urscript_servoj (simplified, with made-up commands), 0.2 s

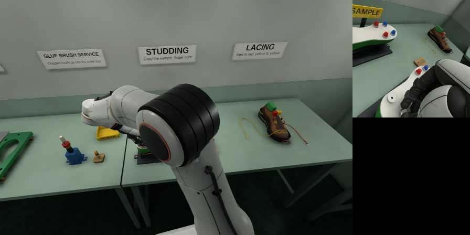R joints -35 21 100 -63 90 99, 555 186 149, 2 0 -100, 24 -97 0, 3, tips 21 52 176, 34 77 178, 9 76 178, -14 61 79, -32 60 72. Torso joints 538. Base. Camera 23 140 761, 73 -17 -67, -22 -97 0
servoj([-0.6134, 0.3730, 1.7522, -1.0921, 1.5788, 1.7320])
rq_move(249)
set_thumb([0.021, 0.052, 0.176])
set_index([0.034, 0.077, 0.178])
set_middle([0.009, 0.076, 0.178])
set_ring([-0.014, 0.061, 0.079])
set_little([-0.032, 0.060, 0.072])
set_torso([0.538])
set_base([0.000, 0.000, 0.0000])

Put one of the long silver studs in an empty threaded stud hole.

servoj([-0.5650, 0.5296, 1.5178, -1.0648, 1.9278, 1.8376])
rq_move(255)
set_thumb([0.022, 0.063, 0.173])
set_index([0.033, 0.073, 0.177])
set_middle([0.009, 0.070, 0.175])
set_little([-0.031, 0.059, 0.073])
set_base([0.000, 0.000, 0.0001])
